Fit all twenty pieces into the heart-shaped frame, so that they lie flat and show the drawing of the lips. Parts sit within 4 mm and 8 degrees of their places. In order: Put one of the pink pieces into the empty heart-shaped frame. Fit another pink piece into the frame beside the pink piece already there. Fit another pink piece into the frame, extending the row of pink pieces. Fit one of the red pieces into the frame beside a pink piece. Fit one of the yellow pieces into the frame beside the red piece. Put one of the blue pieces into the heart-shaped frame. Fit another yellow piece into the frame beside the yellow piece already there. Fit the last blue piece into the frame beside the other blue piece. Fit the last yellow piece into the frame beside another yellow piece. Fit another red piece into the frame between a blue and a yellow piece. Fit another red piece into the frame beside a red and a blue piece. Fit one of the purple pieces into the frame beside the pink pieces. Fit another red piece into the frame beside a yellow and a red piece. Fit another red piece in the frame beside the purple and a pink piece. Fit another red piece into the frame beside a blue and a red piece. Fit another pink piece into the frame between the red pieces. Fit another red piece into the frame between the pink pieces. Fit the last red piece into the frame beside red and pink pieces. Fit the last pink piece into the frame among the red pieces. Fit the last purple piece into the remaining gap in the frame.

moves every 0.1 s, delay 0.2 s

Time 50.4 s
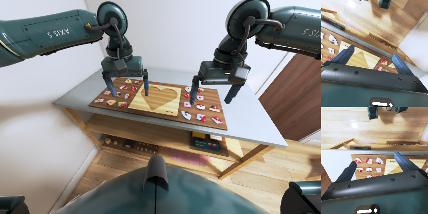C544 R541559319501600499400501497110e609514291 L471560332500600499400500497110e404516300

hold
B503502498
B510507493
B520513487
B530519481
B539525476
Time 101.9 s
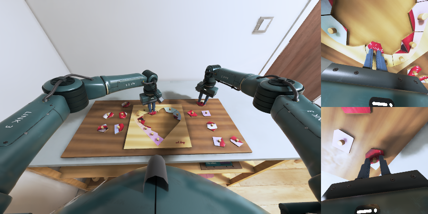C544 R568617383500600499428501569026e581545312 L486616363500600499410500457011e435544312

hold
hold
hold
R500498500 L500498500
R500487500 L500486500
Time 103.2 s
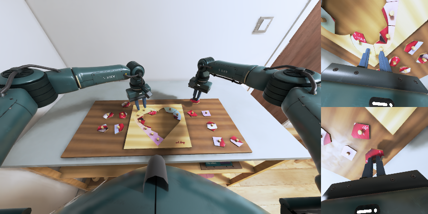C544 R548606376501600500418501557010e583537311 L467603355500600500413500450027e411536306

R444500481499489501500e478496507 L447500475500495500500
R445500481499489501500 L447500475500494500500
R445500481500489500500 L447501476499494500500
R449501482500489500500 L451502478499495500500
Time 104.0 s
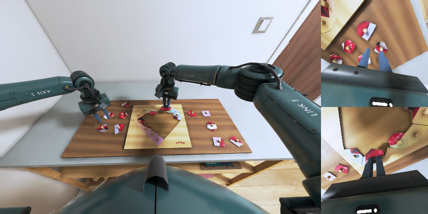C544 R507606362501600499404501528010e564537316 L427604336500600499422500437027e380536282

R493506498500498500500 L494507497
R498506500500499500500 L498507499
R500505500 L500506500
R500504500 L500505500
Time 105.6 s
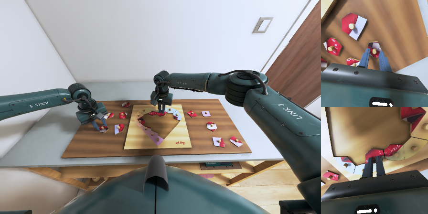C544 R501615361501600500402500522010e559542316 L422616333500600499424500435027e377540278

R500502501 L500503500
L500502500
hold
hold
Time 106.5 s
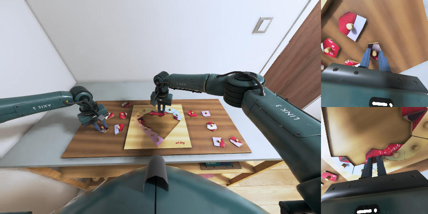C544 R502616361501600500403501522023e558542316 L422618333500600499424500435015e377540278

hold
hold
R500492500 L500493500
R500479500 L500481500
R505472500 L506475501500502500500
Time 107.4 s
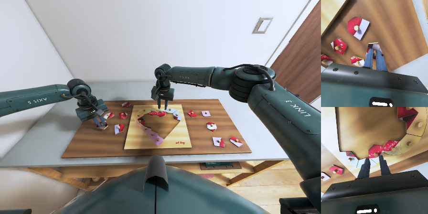C544 R504606361501600500403501523026e562537316 L425609334500600500422500437011e378538279

R546499500500502500500 L560499514500511500500
R547500499499502500500 L563500514500511500500e544496538
R547500499499502500500 L564500515500511500500e548496535
R548500499500502500500e534495486 L564500515500511499500e551499532
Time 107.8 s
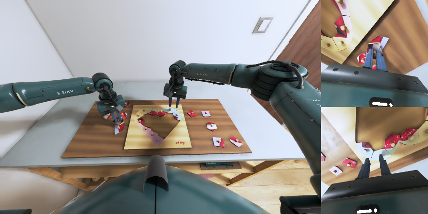C544 R523604361500600500403500526026e581535312 L451607340500600499413499451011e396537297

R549500500500502499500 L564500514500511499500
R547499500500502500500 L563499514501511500500
R547500499500503500500 L563500514501511500500
R545501499 L560501514501511499500
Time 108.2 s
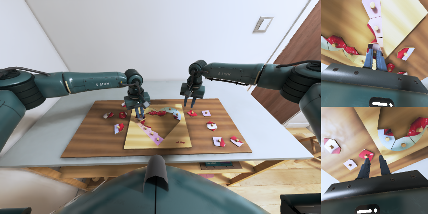C544 R544603361501600500404501529026e595533306 L479606347500600499406499466011e420537309

R540501500500502499500 L554501512500511499500
R532502500499502499500 L544501510500510500500
R524504500499502500500 L531503508501508500500
R516505500 L520505506501506499500
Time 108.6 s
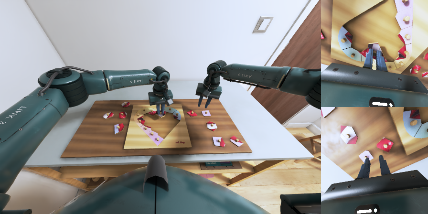C544 R562603360501600500405501532026e604533299 L504606352500600499402500482011e444539312

R508506500 L511506503
R503507500 L504506501500502500500
R501507500 L500506501
R500505500 L500505500500500500500
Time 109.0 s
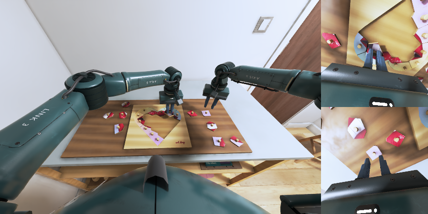C544 R568605360500600499406500534026e606534298 L511608354500600499401500489011e451541312

R499503500 L500503500
R500502500 L500502500
hold
hold
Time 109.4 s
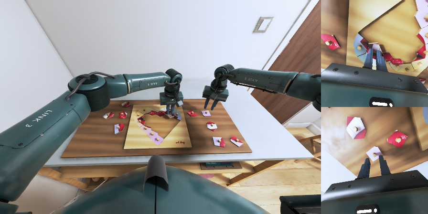C544 R569607360500600499406501534026e606535298 L512610354500600499400500490011e452542312

hold
R500507500 L500505500
R499514500501501500500 L500510500
R499517500 L500511500
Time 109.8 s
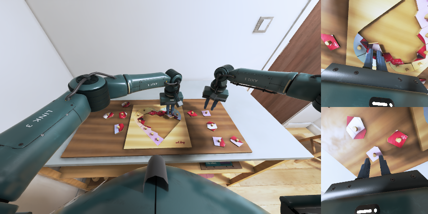C544 R569608360500600499406501534026e606535298 L512610354500600499400500490011e452542312

R500514500500500500500 L500508501
R500511500 L500505502
R500509500 L500503503
R500506500 L500502502
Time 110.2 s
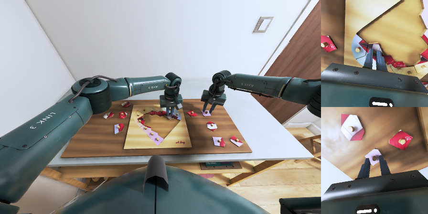C544 R568615360500600499406501534026e605539299 L512615355500600499400500490011e453545311

R500504500 L500502501
hold
hold
hold
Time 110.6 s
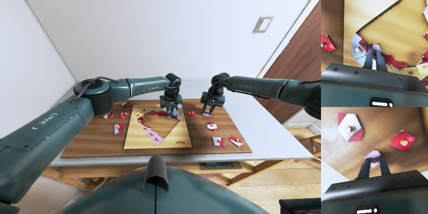C544 R568617360500600500406501534026e605540299 L512616355500600499400500490011e453545311

R500500500500500500473 L500500500500500500516
hold
hold
hold
hold
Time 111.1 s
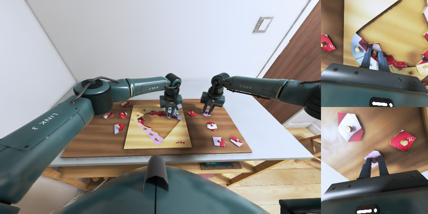C544 R568617360500600500406501534016e605540299 L512616355500600499400500490025e453545311

hold
R500493500 L500492500
R500480500e503487499 L500478500
R495474497500502500500 L493471502500499500500
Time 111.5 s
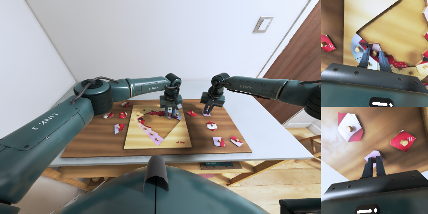C544 R568617360500600499406501534011e605539299 L512615355500600499400500490027e453545311

R485478491500506500500 L483475505500497500500
R472486485500509500500 L470484511500494500500
R461491480500512500500 L458491516500493500500
R453496475500514500500 L450496518500492500500
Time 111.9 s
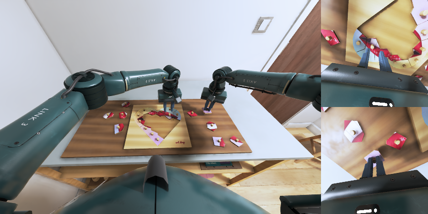C544 R566608359500600500407500538011e606535298 L508606356500600499401500488027e449540312

R448499472500515500500 L445498520500492500500
R446500472500515500500 L443499521500492500500
R445500471499515501500e475496516 L441500521500492500500
R446500471499515501500 L442500520500492500500
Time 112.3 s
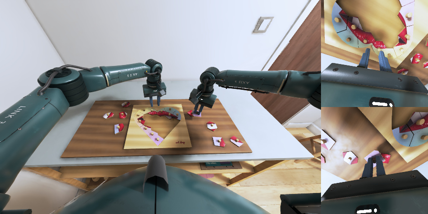C544 R547606348501600500417501555011e602533301 L488603364500600500403500477027e435538312

R446500470500515501500 L442500521500491501500
R448500471500515500500 L444501520500491501500
R454501475500515500500 L450502517500492500500
R463502481500514501500 L460502514500493500500
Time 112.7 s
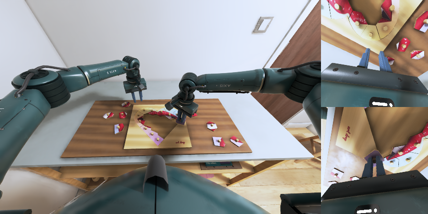C544 R520606334501600500433500574011e586532310 L459603374500600500407500463027e421539310

R472503485500512501500 L471503511500493500500
R482504490499509500500 L482505507500495501500
R491506495499505500500 L490507504
R496506498 L496507502500499500500
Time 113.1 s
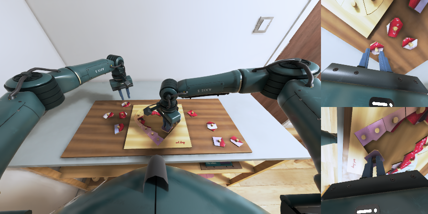C544 R506607327501600500447500585011e577533313 L444604379501600499411500454027e420540309

R499505500 L499507501
R500504500 L500506500
R500504500 L500504500
L501502500
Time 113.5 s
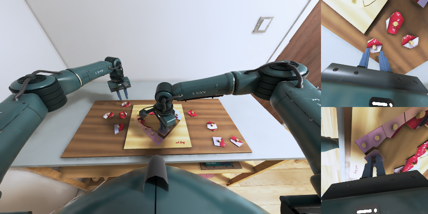C544 R504609325501600500451501587011e574535314 L441607380500600499412500452027e421542309

hold
hold
L500500500
hold
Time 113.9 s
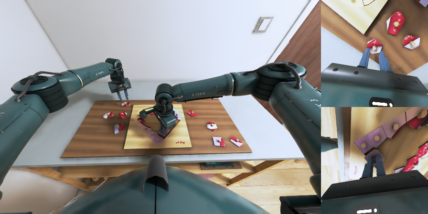C544 R504610325501600500451501587011e574535314 L442608380500600499412500452027e421542309

R501503500 L499504500
R501509500501501500500 L499511500
R500512500 L500515500
R500510500 L501516500
R500506500 L500514500
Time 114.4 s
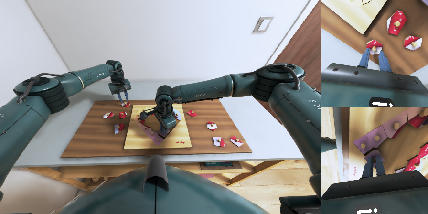C544 R504612325501600500451500587011e574536314 L441611380500600499412500452027e421543309

R499504497 L500510500
R499503496 L500507500
R499502498 L500504500
L500502500
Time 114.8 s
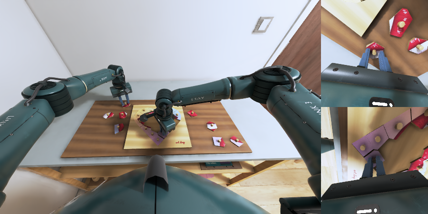C544 R504615325501600501451500587011e574538314 L441617380500600499412500452027e423547309

R500501500
hold
hold
R500500500500500500516 L500500500501501500473
hold
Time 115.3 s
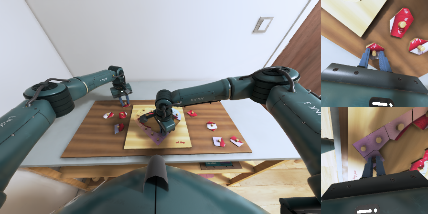C544 R503615325501600500451500587011e574538314 L441617380500600499412500452027e423547309

L500500500500500500500
hold
hold
R500500500
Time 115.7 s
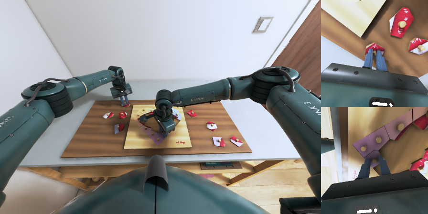C544 R503615325501600500451500587027e574538314 L441617380500600500412500453011e422547309

R500492500 L500493500
R500479500 L500480500
R507472499500499500500e511481497 L502474498500494500500
R518475498500498500500 L507478494500483500500
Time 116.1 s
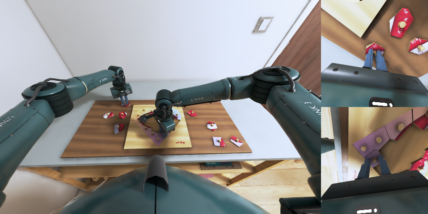C544 R503613324501600500451500587027e574536314 L442615380500600500412500453011e421545309

R531483497500497500500 L514485490500472500500
R544491496500495500500 L519491486500462500500
R554495495500495500500 L523496483500457500500
R560498493499495500500 L526499481500455500500
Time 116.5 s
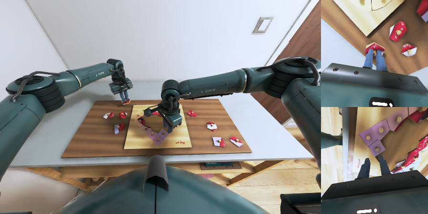C544 R511605324501600501449500586027e582531311 L445607378500600500425500434011e418541309

R562500493499494500500 L527500480500455499500e497494500
R563501493500494500500e550499458 L528500480500455499500
R562500494500495499500e546499455 L527500480499455499500
R562500494500495499500e542502451 L528500480500455500500
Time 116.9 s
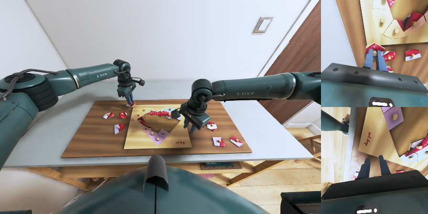C544 R536603321500600500442500582027e605530298 L456606370500600500481500402011e416539308

R562501493500495499500e537505448 L527500480500455500500
R562501493500495499500e531507447 L527500480500455500500
R559500494499495499500 L525500481500455499500
R553501494499495499500 L523501483500456499500
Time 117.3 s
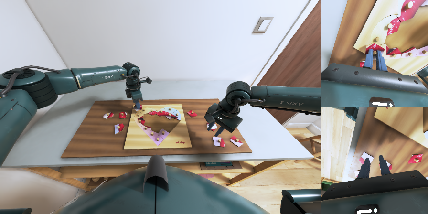C544 R566603318500600501435499576027e627532271 L469606360500600500553500415011e417536309

R543502495500495500500 L519502486500459499500
R532504497500495499500 L514503490499465500500
R521505498500497499500 L509505494499474500500
R511506499 L505506497500485500500
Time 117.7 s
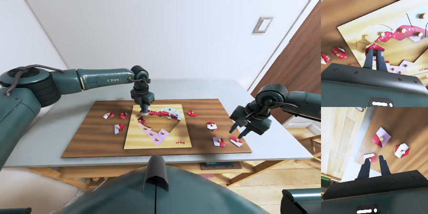C544 R585604315499600500430500572027e631535258 L477607354500600500590500456011e419536309

R504507500500499500500 L502506498
R501506500 L500506499500499500500
R500505500 L499505500
R500504500 L499503501
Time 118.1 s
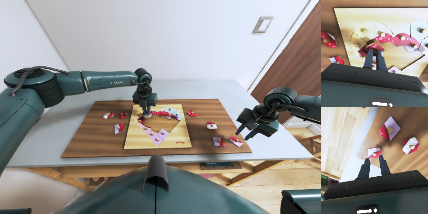C544 R591606315500600500428500569027e632536254 L480609352500600500598500480011e421537310

R500503500 L500502500
hold
hold
hold
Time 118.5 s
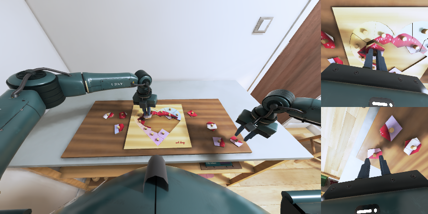C544 R591608315500600500428500569027e632536254 L480611352500600500598500480011e421538310

R499506500 L500505501
R499513501 L500510502
R499516501 L500511501
R500515500 L500508501
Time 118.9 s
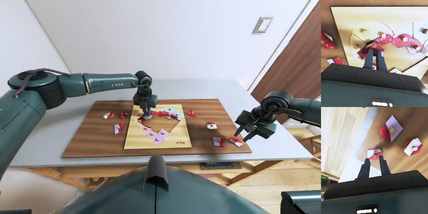C544 R591611315500600500428500569027e632536255 L480613352500600499598500480011e422539310

R500512500 L499505501
R500509500 L498503502
R500505500 L498503502
R500503500
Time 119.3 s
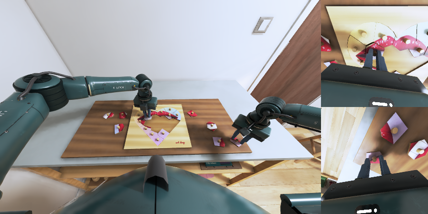C544 R591616315500600500428500569027e632537257 L480615353500600500598500480011e422541310

hold
hold
hold
R500500500499500500473 L500500500500500500516
hold
